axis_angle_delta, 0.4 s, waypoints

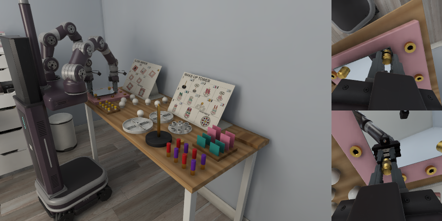R 486 51 64, 0 0 -100, 34 94 0, 22. L 345 206 61, 0 0 -100, 71 70 -1, 22. Base. Camera -454 -1381 600, 68 62 -40, 68 -73 1

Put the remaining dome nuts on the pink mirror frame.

right position: 0.0 0.0 0.0; rotation: 0.00 0.00 -1.00 54.8; gripper: 0.0
left position: 0.1 0.0 0.0; rotation: 0.00 -0.01 -1.00 55.2; gripper: 0.0
base: 0.0 0.0 0.0
